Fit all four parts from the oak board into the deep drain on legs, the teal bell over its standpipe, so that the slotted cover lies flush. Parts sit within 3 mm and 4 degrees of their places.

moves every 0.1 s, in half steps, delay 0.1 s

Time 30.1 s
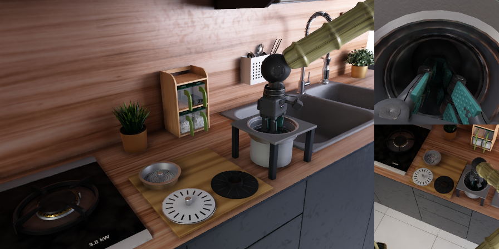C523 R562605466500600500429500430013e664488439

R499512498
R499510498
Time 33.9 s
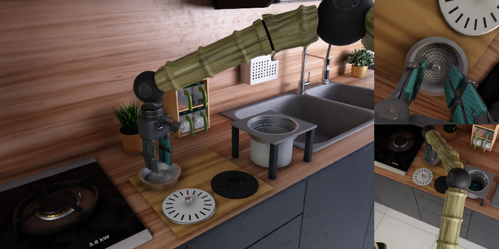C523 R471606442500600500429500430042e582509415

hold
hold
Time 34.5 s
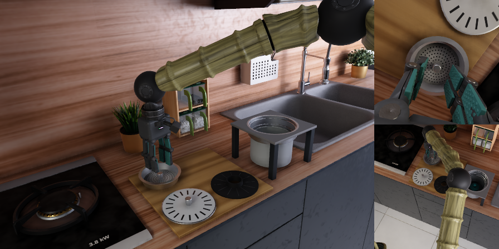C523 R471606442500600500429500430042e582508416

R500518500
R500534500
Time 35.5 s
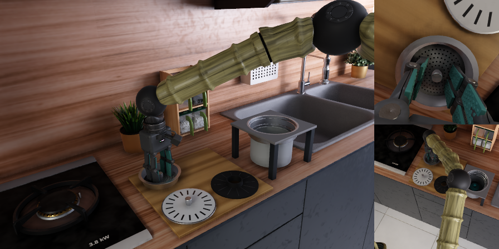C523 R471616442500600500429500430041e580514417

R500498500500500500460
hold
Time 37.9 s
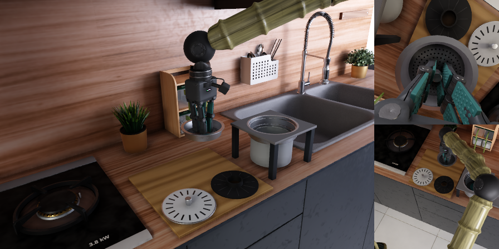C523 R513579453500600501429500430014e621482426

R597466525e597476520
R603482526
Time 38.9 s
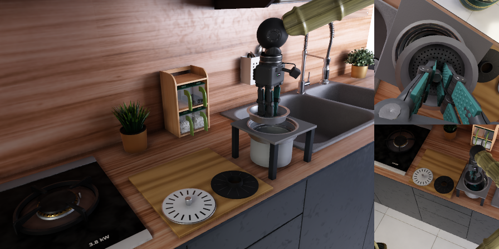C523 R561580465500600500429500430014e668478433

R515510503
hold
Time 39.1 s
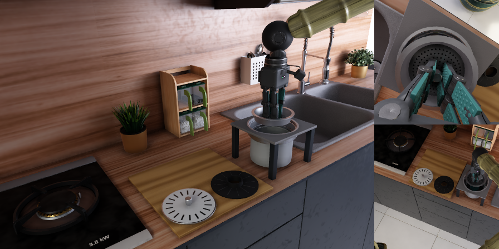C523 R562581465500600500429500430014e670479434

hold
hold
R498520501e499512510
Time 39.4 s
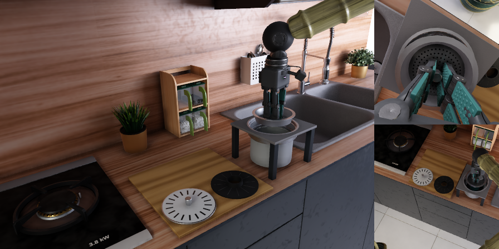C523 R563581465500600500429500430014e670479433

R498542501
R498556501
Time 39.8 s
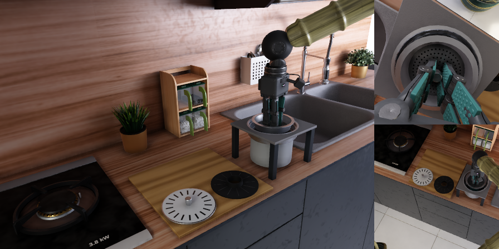C523 R562590466501600500428500430014e667482436

R499534498e496516509
R499524498
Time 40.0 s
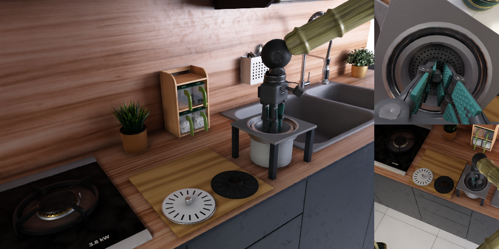C523 R562595465500600500429500430014e666484437

R500518500
R499512498
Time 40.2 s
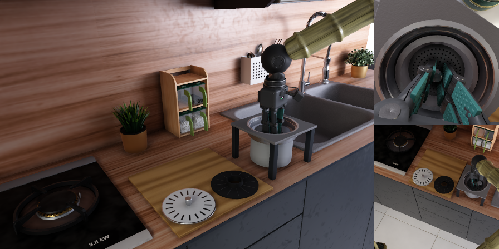C523 R562598466500600500428500430014e666485438

R499508498
hold
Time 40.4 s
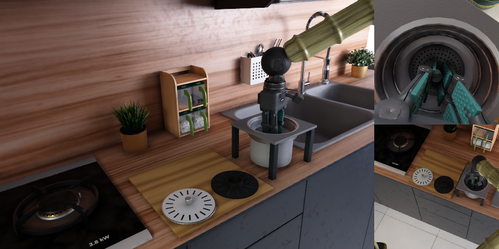C523 R562599465500600500429500430014e665485438

hold
R502500499500500500528
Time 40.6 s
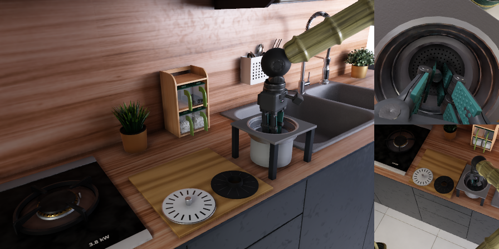C523 R562599466500600500429500430014e665485438

hold
R499500498
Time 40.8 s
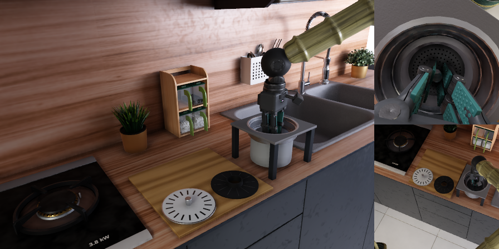C523 R562599466500600500429500430022e665485438

hold
hold
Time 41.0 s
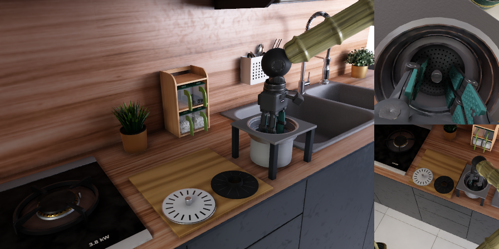C523 R562599466500600500429500430042e665485438

hold
R499478498
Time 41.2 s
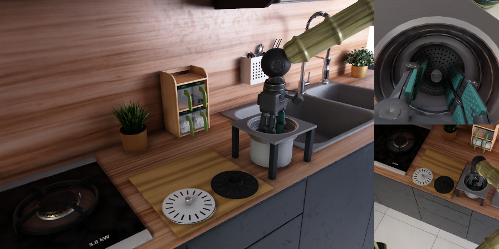C523 R562599465500600500429500430042e665485438

R498454497
R492426491e516476484
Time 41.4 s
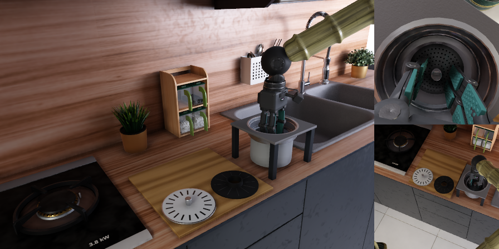C523 R562595466500600500429500430042e666483437

R485412481e511472482
R463424464e485468478
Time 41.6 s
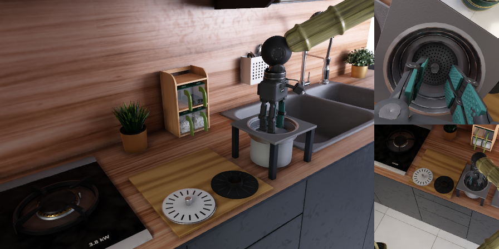C523 R561586464500600500429500430042e668480435

R442450443500500500530e458468478
R427474429e440474479
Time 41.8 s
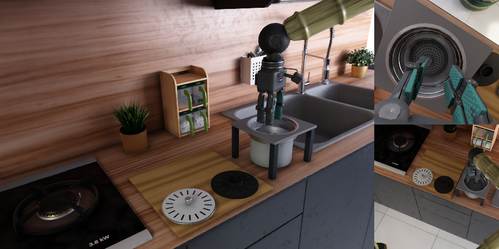C523 R553579456500600500429500430048e664477432

R422488425e431478480
R424498424e425482481
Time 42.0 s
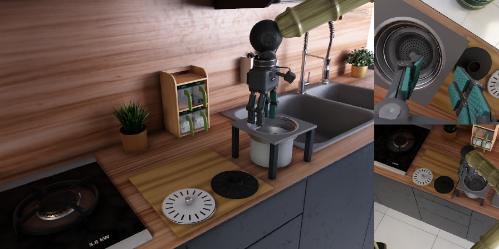C523 R547578450500600501429500430072e656474430

R425506425e425488481
R427522429e424496484
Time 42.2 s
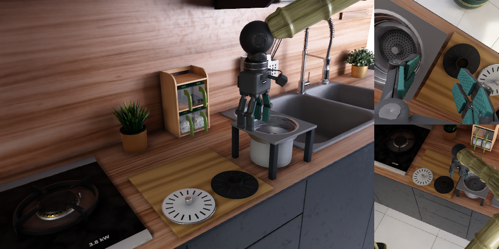C523 R539579442500600501428501430072e648473428

R433542435e424506488
R451568450e432518498
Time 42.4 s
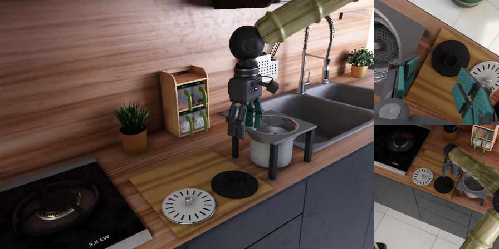C523 R531583435500600501428501430072e639473426

R469588470e443530505
R484594484e453536511
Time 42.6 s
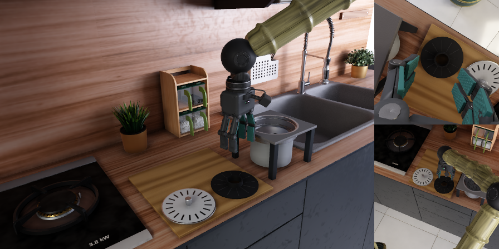C523 R528592431500600501428501430072e633476426

R490588490e460534511
R493564492e471526510
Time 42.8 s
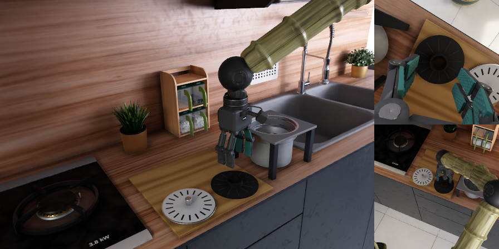C523 R526604430500600500428500430072e628480427

R497542495
R501520497
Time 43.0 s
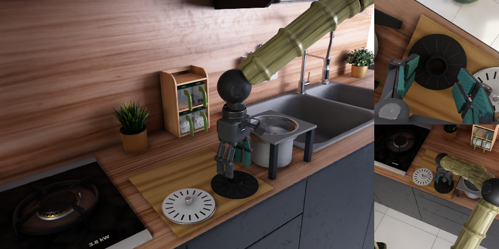C523 R526607429500600500429500430072e626482428

hold
R500498500
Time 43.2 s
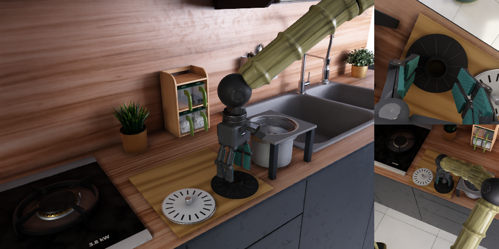C523 R526608429500600500429500430072e625482428

hold
R500502500
R500514500
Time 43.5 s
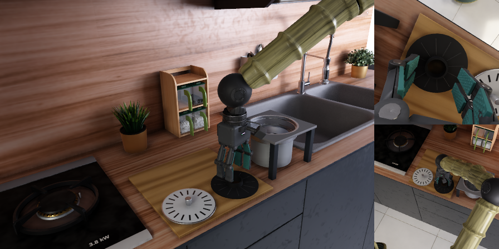C523 R526608429500600500429500430072e625482428

R502528499
R502534499
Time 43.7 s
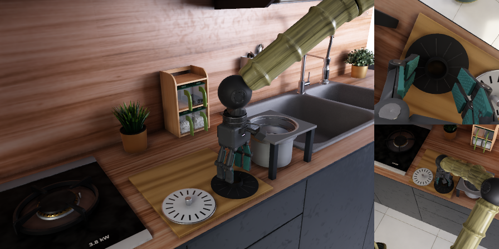C523 R526611429500600500429500430072e624483428

R500530500
R499520498
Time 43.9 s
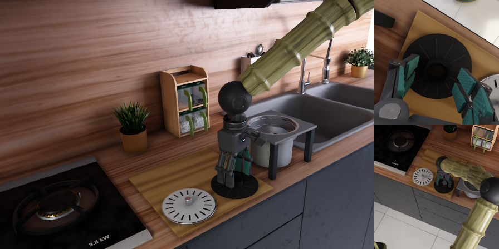C523 R526615430500600500429500430072e623484429

R499512498
R499506498
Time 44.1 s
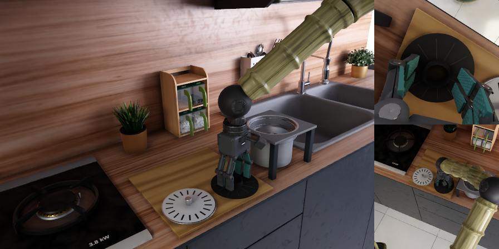C523 R526616429500600500429500430072e622485429

hold
R500500500
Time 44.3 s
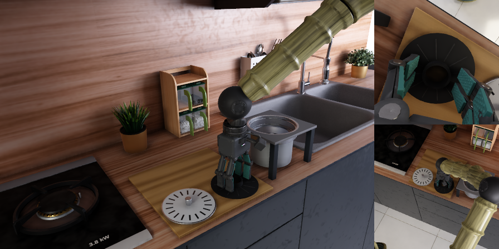C523 R526616429500600500429500430072e622485429

R500500500500500500460e505506504
R500500500500500500460
R500500500500500500460
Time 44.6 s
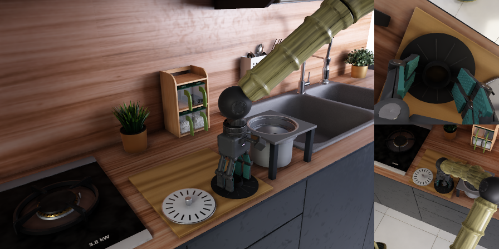C523 R526616429500600500429500430060e622486429

R499498498500500500460
R499500498500500500490
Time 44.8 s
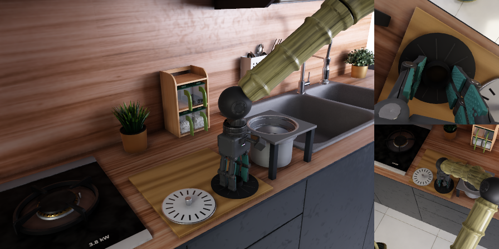C523 R526616430500600500429500430046e623486429

R499500498500500500490
R500500500500500500490
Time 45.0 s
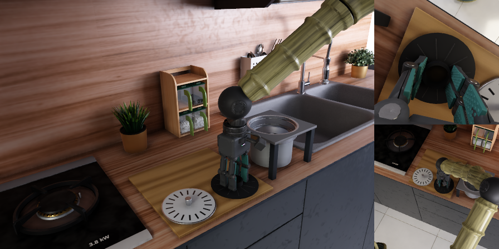C523 R526616429500600500429500430046e622486429

hold
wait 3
R502480499
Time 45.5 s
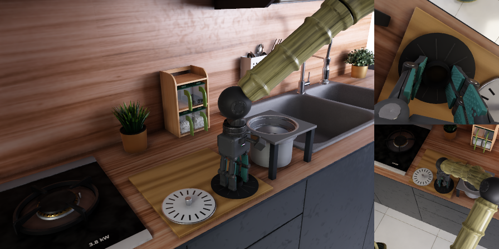C523 R526616429500600500429500430046e622486429

R502456499
R502426499e530468492
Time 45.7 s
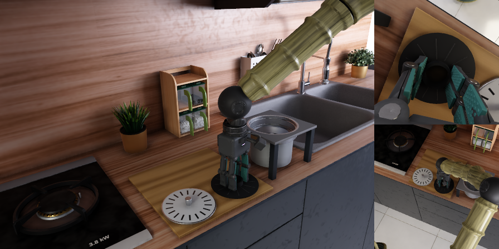C523 R526614430500600500429500430046e624483429

R503406501e538464490
R505396504e541460488
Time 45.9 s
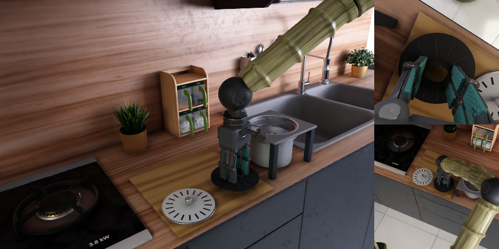C523 R526602430500600500429500430046e628479428

R508396507e543462487
R516400516e547466489
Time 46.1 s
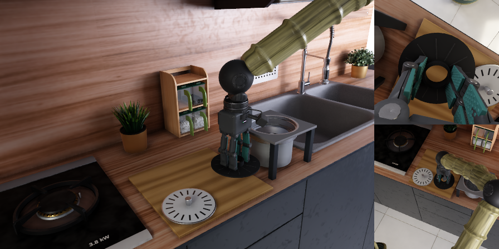C523 R527591430500600500429500430046e633475426

R528410528e554474494
R547436547e563486505
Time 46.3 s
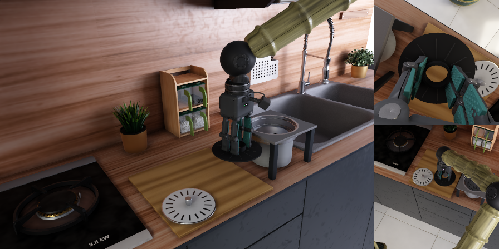C523 R529583432500600500429500430046e639472425

R564466563e571500515
R571488572e571510519
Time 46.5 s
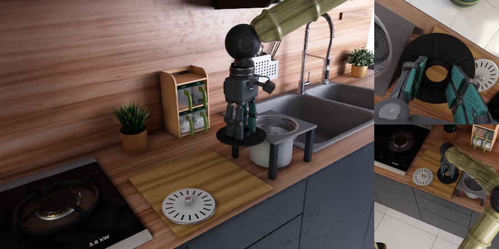C523 R537577440499600500429500430046e647472427

R574498573e569514520
R573502571e567518519
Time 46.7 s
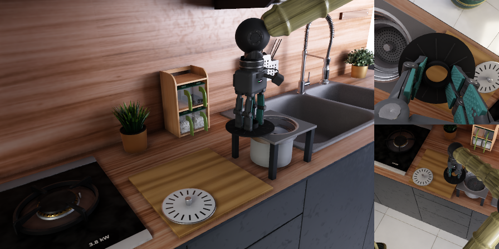C523 R545576448499600500429499430046e655473429

R572508569e564520519
R566516566e556522517
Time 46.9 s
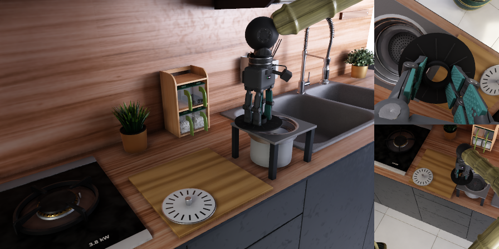C523 R552577455499600500429499430046e662476432

R558520557e546522515
R542522541
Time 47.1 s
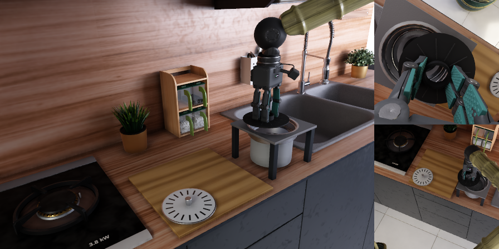C523 R557579461499600500429499430046e668478433

R526516525
R510508510
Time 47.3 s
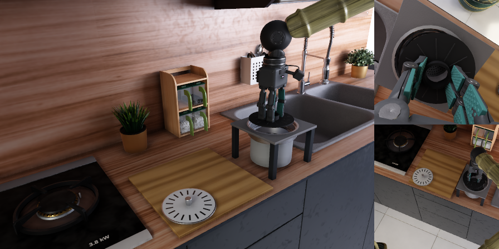C523 R562582465500600500429499430046e670480434

hold
hold
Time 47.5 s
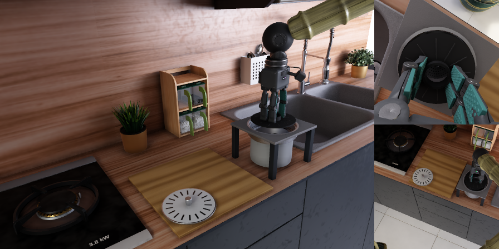C523 R562582466500600500429500430046e670480434

hold
hold
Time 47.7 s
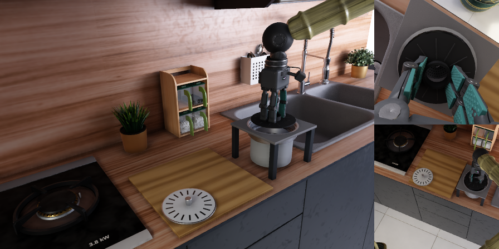C523 R562582466500600500429500430046e670480434

R499516498
R499532498
